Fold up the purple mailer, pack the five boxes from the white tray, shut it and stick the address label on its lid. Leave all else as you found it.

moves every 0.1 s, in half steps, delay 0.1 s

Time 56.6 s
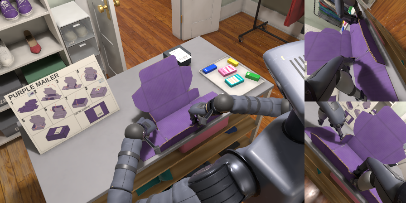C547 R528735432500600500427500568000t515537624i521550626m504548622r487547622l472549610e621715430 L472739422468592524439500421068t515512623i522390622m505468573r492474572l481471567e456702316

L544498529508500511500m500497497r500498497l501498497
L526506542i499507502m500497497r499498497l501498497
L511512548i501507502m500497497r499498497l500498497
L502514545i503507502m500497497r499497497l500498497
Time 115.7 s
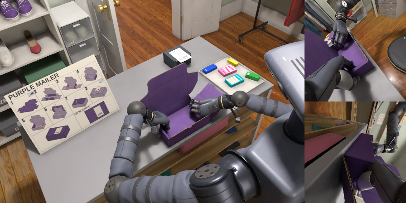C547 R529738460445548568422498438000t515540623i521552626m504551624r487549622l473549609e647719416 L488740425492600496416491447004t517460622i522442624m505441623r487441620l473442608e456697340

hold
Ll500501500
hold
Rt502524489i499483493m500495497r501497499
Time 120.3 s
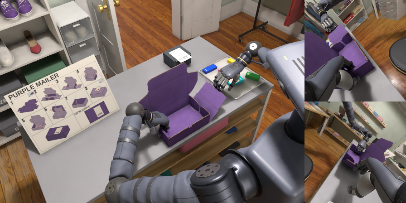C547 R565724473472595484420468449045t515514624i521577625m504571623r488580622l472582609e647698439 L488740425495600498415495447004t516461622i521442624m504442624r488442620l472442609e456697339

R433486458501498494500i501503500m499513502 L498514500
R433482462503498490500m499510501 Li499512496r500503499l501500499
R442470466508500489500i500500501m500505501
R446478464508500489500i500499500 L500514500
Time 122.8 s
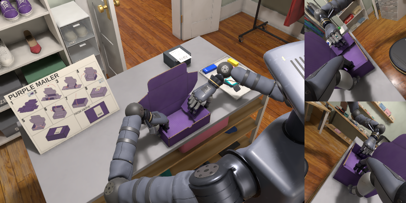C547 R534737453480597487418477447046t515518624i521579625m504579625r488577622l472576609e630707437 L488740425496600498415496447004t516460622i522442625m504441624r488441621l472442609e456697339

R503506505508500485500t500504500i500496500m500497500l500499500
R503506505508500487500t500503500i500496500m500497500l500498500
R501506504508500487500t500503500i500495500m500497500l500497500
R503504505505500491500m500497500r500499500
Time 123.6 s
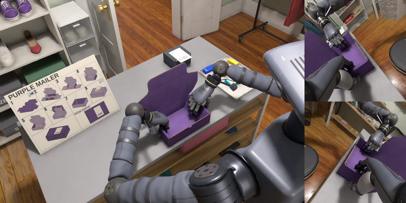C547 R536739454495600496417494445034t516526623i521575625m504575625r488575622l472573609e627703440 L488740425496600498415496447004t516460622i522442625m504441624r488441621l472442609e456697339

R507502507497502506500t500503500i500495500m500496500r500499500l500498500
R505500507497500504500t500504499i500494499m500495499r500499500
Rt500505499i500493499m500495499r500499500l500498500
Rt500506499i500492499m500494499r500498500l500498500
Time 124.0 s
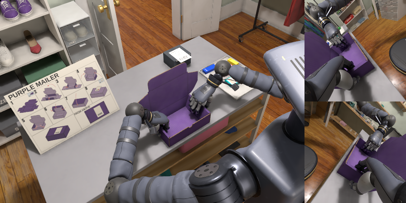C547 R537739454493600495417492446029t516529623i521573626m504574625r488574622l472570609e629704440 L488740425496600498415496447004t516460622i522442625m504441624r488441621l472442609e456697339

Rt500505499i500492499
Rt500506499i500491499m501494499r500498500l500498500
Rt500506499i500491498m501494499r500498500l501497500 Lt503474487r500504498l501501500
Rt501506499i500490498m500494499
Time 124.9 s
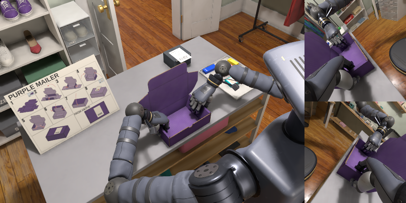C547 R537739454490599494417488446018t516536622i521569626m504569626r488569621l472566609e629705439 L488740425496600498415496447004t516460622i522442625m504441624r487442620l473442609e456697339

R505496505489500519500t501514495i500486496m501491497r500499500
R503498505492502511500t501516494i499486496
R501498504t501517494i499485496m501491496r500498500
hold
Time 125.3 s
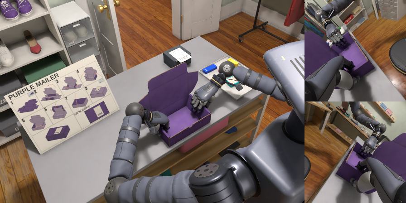C547 R537738454479597486419475447017t516536622i521568626m504568626r488569621l473567609e631707437 L488740425496600498415496447004t516460622i522442625m504441624r487441620l473442609e456697339

R499498504500500502500t502519492i499484495m500490496
hold
Rt502521491i499483495m500490496r500497500 Ll499501500
Rt502522490m500489496l500497499
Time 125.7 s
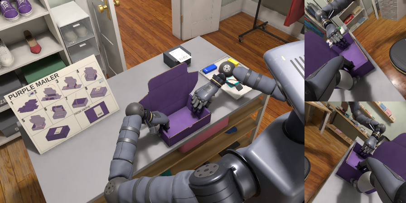C547 R537739454479597486419475447016t516537622i521568626m504568626r488568621l473567609e631707437 L488740425496600498415496447004t516460622i522442625m504441624r487441620l473442609e456697339

Rt503523490i500482494r500497499
hold
Rt503525489i500481494m501489496r500496499l500498500
Rt503526488m501488496r500497499
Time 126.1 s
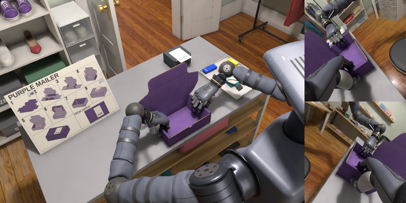C547 R537739454479597486419475447016t516537622i521567626m503567626r487568621l472566609e631707437 L488740425496600498415496447004t516460622i522442625m504441624r487441620l472442609e456697339

hold
R499498504t503527487i499481494r500497500l500497500
Rt503528486i499481493m500489495
hold
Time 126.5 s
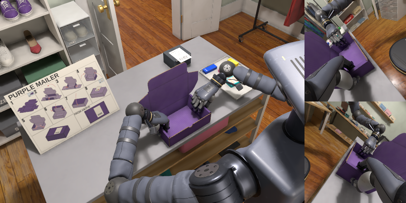C547 R537738454479597486419475447012t516538622i522565625m504565625r487566621l472565609e631707437 L488740425496600498415496447004t516460622i522442625m504441624r487441620l472442609e456697339

Rm500490496r501497499l500496499
hold
hold
hold
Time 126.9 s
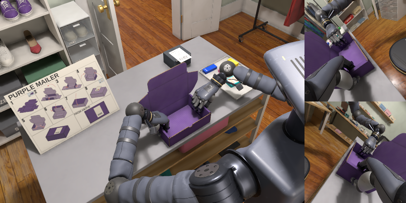C547 R537738455479597486419475447008t516539622i522562625m503562624r488564621l472564609e631707437 L488740425496600498415496447004t516460622i522442625m504441624r487441620l472442609e456697339

hold
Rt503527487i499486496m501493498r500498500l501497500
hold
R496500499500502498500t502517493i499492497m500496499r500499500l500498500
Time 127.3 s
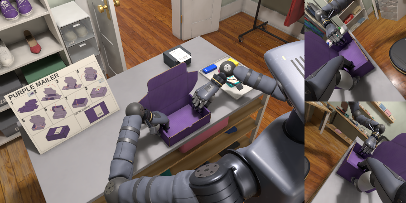C547 R538738455479597486419475447005t516541621i522560624m504560624r488563620l472564609e632707437 L488740425496600498415496447004t516460622i522442625m504441624r487441620l472442609e456697339

R496500497503502494500t500503499i500499499m499499499r500501500l500500499 Lt503475488i499512495l501502500
R495502495508502489500t500499499i500501499m499501499r500502500l500501500
R491502493513500480500t500500499l500501500
R487504492516500474500r500499500
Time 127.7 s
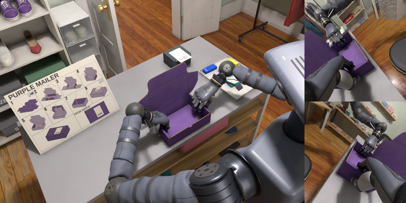C547 R537738454483598489418480447008t515538622i522561624m503561624r488563621l473564609e631706438 L488740425496600498415496447004t516460622i522442624m504441624r487442620l473442609e456697339

R487504494516500474500m500499500r500497500
R491506495518500474500i500498500
R491508495518500472500t501506498
R493508495514500476500t501507498
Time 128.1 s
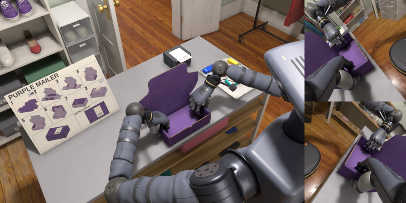C547 R537739454502600502416503446011t515535623i522560624m503561624r488561621l473564609e626702441 L488740425496600498415495447004t516460622i522442624m504441624r487442620l473442609e456697339

R494506497t501508498
R496504499503500496500t501509497
R496504497t501510497
Rt501510497
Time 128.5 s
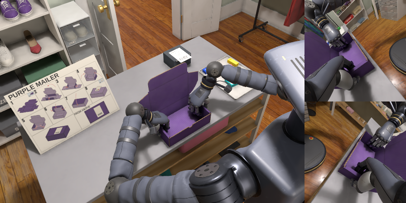C547 R537740454513599509417516447009t516536622i522559624m503560624r488561621l473564609e622700443 L488740425496600498415495447004t516460622i522442624m504441624r487442620l473443609e456697339

R498502500497498504500t500496502i499505502m501498502r499497501l500495500
R505496505492498511500t500494502
R509492507488500516500m501497501r500496501l500495500
R509494507487500518500t500501500i500498499m500499499r500496500l500496500
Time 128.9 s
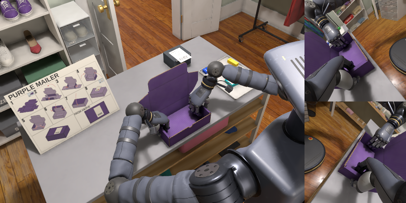C547 R537739454510599507417512446013t515533624i521563626m504559626r487559622l473561609e624701442 L488740425496600498415496447004t516460622i522442624m504441624r487442620l473443609e456697339

R507498507490500517500t501517495i500490497m500495497r501496498
Rt503529488i499484494m500491495r501493497
R503502505498502502500t504531484i499483493m501489495r501493497l501497499
Rt503527487
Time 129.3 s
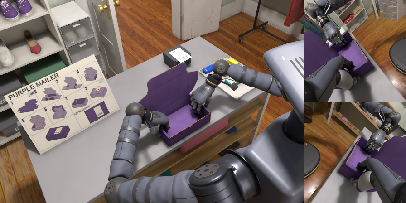C547 R537738454499600500416499445005t516539622i521558624m504559625r488559622l472559609e628703441 L488740425496600498415496447004t516460622i522442624m504441624r487442620l473443609e456697339

hold
hold
hold
R500506502503500492500
R500514502508500485500 Li499511496m499504498r501503499l499501499
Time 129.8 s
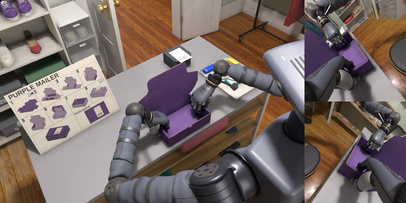C547 R537738454498600499416498445004t516540622i521558624m505558625r487558622l472558609e628703441 L488740425496600498415496447004t516460622i522442624m504441624r487442620l473443609e456697339

R498516502513502482500
R498516502513502482500
R502516502503502492500
R503514505495502505500 Lm501504499l501503499
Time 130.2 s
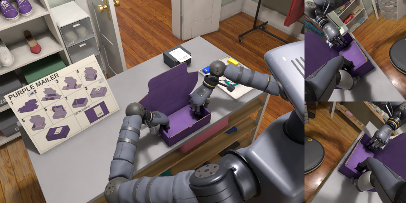C547 R537739454509599507417512445004t516539623i521558624m505558624r488558622l473557609e624701442 L488740425496600498415496447004t516460622i522441624m503441624r488441620l472442609e456697339

R503512505493502507500t503528486
R503514505
hold
hold
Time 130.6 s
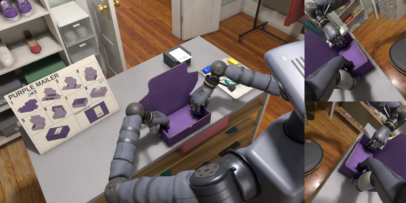C547 R537739454505600504417507445004t516539623i521557624m505558624r488557622l473557609e626702442 L488740425496600498415496447004t516460622i522441624m504441624r488441620l472442608e456697339

R501508504e506492503 L496508497
R501494504e506480503 L496496497e497480495
R501476504e504468499 L498478500t503475488i499514495m500507498e496464497
R502462502e502460498 L496460499e498458498
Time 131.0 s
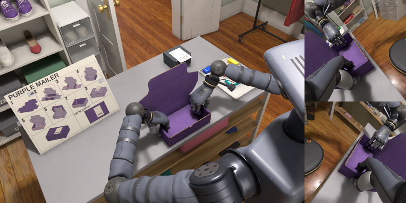C547 R537739454506600504417507445004t516539623i521558624m505558625r488558622l473557609e626700442 L488739425496600497415495447004t516460622i522441625m504440625r488441620l472442609e456696339

R504460499e502460498 L499460496e501460496
R504472499e502470498 L499474496e501470496
hold
Rl499499500 L496502499
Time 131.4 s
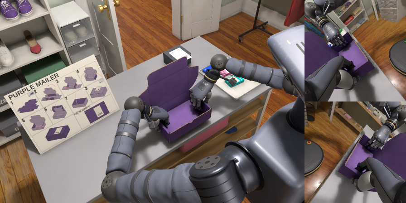C547 R537731454506600504417507445004t516539623i521558624m505558625r488558622l473557609e626691442 L488731425496600498415495447004t516460622i522441625m503441625r488441620l472442608e456687339

hold
R502500502
hold
Rl500498500 B502500500
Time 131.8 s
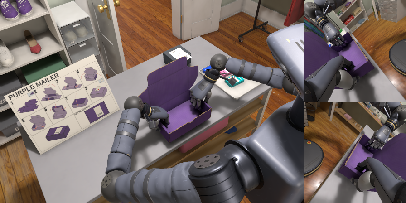C547 R537731454506600504417507445004t516539623i521558624m505558625r488558622l472557609e626691442 L488731425496600497415495447004t516460622i522441625m503441625r488441620l472442608e456687339

B512500500
B527500501
B540500501
B546500500
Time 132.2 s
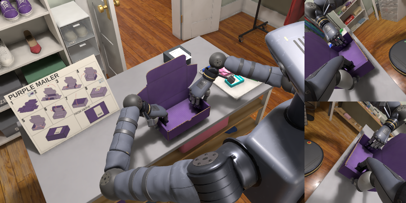C547 R535730458506600504417507445004t516539623i521558624m505558625r488558622l472557609e623691447 L486730429496600498415495447004t516460622i522441625m503441625r488441620l472442608e453687344

B543500500
B533500500
B517500500
hold
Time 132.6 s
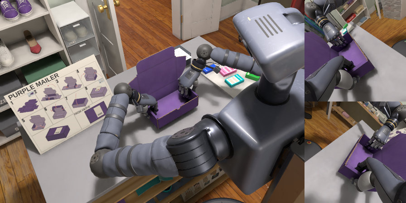C547 R525732476506600503417507445004t516539623i521558624m505558625r488558622l472557609e614691462 L476732447497600497415495447004t516460622i522441625m503441625r488441620l472442608e444687359

hold
hold
hold
hold
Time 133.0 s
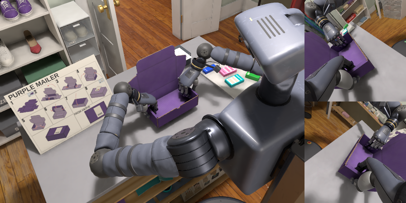C547 R525730475506600504417507445004t516539623i521558624m505558625r488558622l472557609e613691463 L476731445496600498415495447004t516460622i522441625m503441625r488441620l472442608e443687360

hold
hold
hold
hold
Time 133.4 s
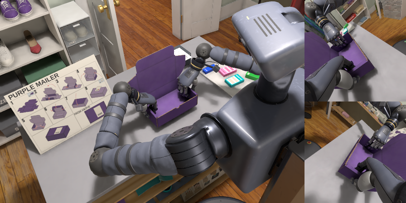C547 R525731476506600504417507445004t516539623i521558624m505558625r488558622l472557609e613691463 L476731447496600497415495447004t516460622i522441625m503441625r488441620l472442608e443687360

R498514502500500500500 L500514502500500500500
R498528502i499486495m500491497r500495498l501498499 L500528502t503475488i499514495m501508497l502503499
R498532498 L502532500
R500530498 L502530498
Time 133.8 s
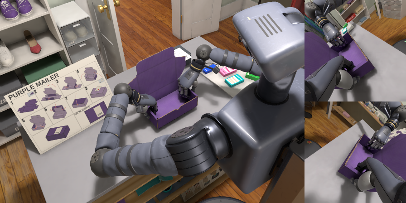C547 R525734476506600504417507444004t516539623i521558624m505558625r487558622l472556609e613692463 L476734447496600497415495447004t517460623i522441625m504441625r488441620l472443608e444688360

R500528498 L502528498
R500522498 L502522500
R498512500 L500512502
L500510500t502473488i498512496l500501500
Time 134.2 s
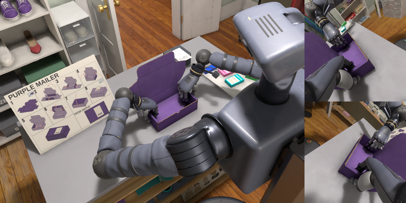C547 R525739475506600504417507445004t516538623i520557624m504557625r487557622l472556609e613694461 L476739446496600497415496447004t517461623i522442625m504442625r488442620l473444608e445690360

hold
R500510500t504529485
Rt503522490i500490496m500494497r501497499
R499506504498500502500t501508497i500497499m500498499r500499500l500499500 Lt503473487i499513495l500502499
R497502506495500505500t500499500i500501500m500501500r500501500l500501500
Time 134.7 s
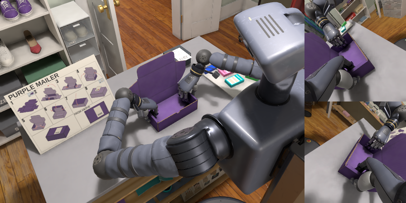C547 R525739475505600504417507445004t516538623i520557624m504557625r487557622l472556609e613694461 L476739446496600498415496447004t517461623i521442625m504442625r488442620l473443608e445690360

R497500508495502507500t500498500i500502500m500502500r500502500l500503500
R497498510495502507500t500498500i500503500m500504500r500504500
Rt500497500i500504500m500504500r500505500l500505500
R500498502t499493500i500507500m500506500r500507500l500508500
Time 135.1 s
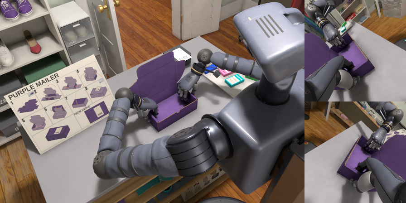C547 R524739477500600500417500445010t516535623i520560624m504560625r487560622l472559609e614695461 L476739447496600498415496447004t517461623i521442625m504442625r488442620l473444608e445690360

Rt499493501i501505501l500508500
R500500502l500506500
Rt500498501
hold
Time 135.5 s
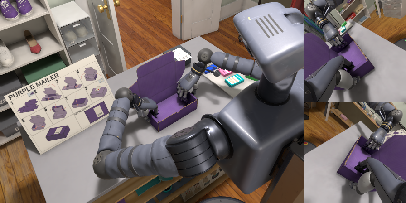C547 R524739476500600500417500445023t515527624i521565625m504565625r487566622l472568609e614695461 L476739447496600498415496447003t517461623i521442625m504442625r488442620l473444608e445690360

R500496502
R499466504500498500500i500501500
R501436510
R512438516
R522458517498498500500
